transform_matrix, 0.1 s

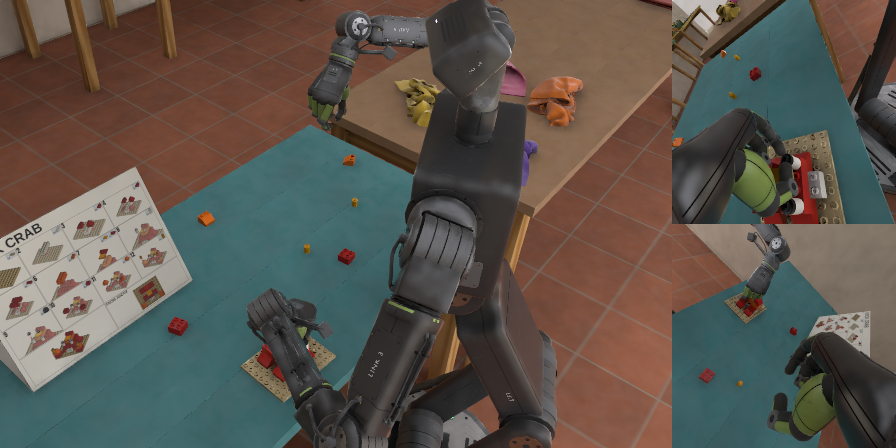R 331 -289 335, 0 -1 -100, 26 97 -1, 14, tips 17 26 106, 17 67 108, 7 43 74, -10 40 66, -21 39 59. L 280 120 63, -2 1 -100, 13 99 0, 3, tips 18 -33 106, 18 -59 108, 7 -45 63, -10 -43 56, -22 -42 51. Base. Camera 29 981 1164, 17 -74 -65, -97 -25 4
right matrix: -0.966 0.257 0.004 0.331 0.257 0.966 -0.008 -0.289 -0.006 -0.006 -1.000 0.335; gripper: 0.014; thumb: 0.017 0.026 0.106; index: 0.017 0.067 0.108; middle: 0.007 0.043 0.074; ring: -0.010 0.040 0.066; little: -0.021 0.039 0.059
left matrix: -0.991 0.134 -0.024 0.280 0.134 0.991 0.005 0.120 0.024 0.002 -1.000 0.063; gripper: 0.003; thumb: 0.018 -0.033 0.106; index: 0.018 -0.059 0.108; middle: 0.007 -0.045 0.063; ring: -0.010 -0.043 0.056; little: -0.022 -0.042 0.051
base: 0.000 0.000 0.000

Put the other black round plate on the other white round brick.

right matrix: -0.966 0.257 0.004 0.331 0.257 0.966 -0.008 -0.289 -0.006 -0.007 -1.000 0.335; ring: -0.010 0.041 0.065
left matrix: -0.991 0.133 -0.024 0.280 0.133 0.991 0.005 0.120 0.024 0.002 -1.000 0.062; gripper: 0.007; thumb: 0.018 -0.030 0.106; index: 0.018 -0.062 0.108; ring: -0.010 -0.042 0.057
